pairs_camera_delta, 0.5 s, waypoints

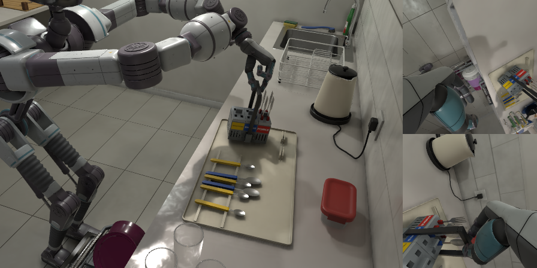R 210 -174 1302, -9 99 -10, 100 9 0, 0, tips 23 42 153, 27 70 156, 9 56 79. L 36 -376 1567, -17 54 -83, 6 -83 -55, 29, tips 22 -34 153, 30 -82 155, 6 -83 154. Base. Camera 1699, 7 -83 -56

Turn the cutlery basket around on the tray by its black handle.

R: position x=+5 y=+0 z=-3 rotation rx=-1.4 ry=+14.2 rz=+9.5 grip=-1 thumb thumb_x=+2 thumb_y=+20 thumb_z=-7 index index_x=+2 index_y=-20 index_z=-8 middle middle_x=+0 middle_y=+0 middle_z=+0 | L: position x=-1 y=+0 z=+0 rotation rx=-0.1 ry=+0.0 rz=+0.0 grip=+1 thumb thumb_x=+0 thumb_y=+0 thumb_z=+0 index index_x=+0 index_y=+1 index_z=+0 middle middle_x=+0 middle_y=+0 middle_z=+0 | base forward=+0 left=+0 turn_left=+0.0
